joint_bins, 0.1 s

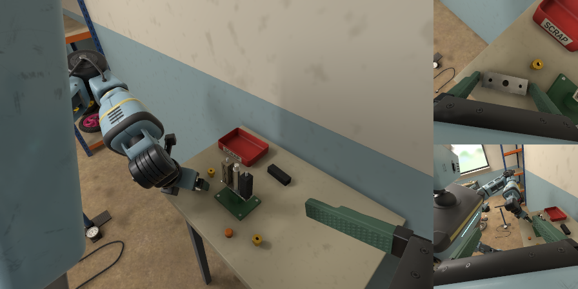R joints 88 33 -10 114 -55 89 -19, 390 -139 325, -20 94 -29, 98 21 0, 110. L joints 136 44 -116 136 -117 92 133, 436 238 16, 40 32 -86, 62 -78 0, 106. Torso joints 365. Base. Camera 303 -189 541, 37 65 -67, 84 -54 -7

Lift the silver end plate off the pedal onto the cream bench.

128 128 128 128 128 128 128 255 134 129 128 130 133 126 126 153 128 128 128 128
